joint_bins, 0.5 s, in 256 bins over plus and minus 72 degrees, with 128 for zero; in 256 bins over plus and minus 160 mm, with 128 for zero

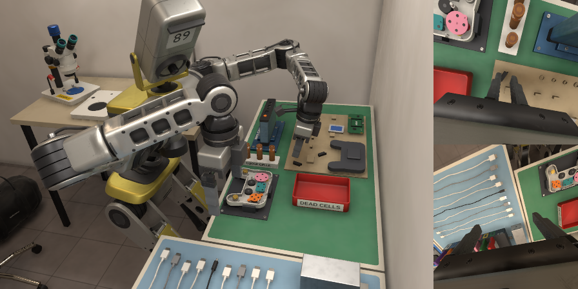R joints 158 60 -131 105 -56 103 -143, 354 -317 247, 0 0 -100, 0 100 0, 110. L joints 99 36 -96 101 -72 92 -110, 397 124 57, -22 -2 -98, -9 100 0, 20. Torso joints 278. Base. Camera 607 -848 738, -37 75 -54, 92 39 -9

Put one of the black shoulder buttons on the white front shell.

128 128 128 128 128 128 128 255 127 131 128 144 108 120 107 47 128 128 128 128
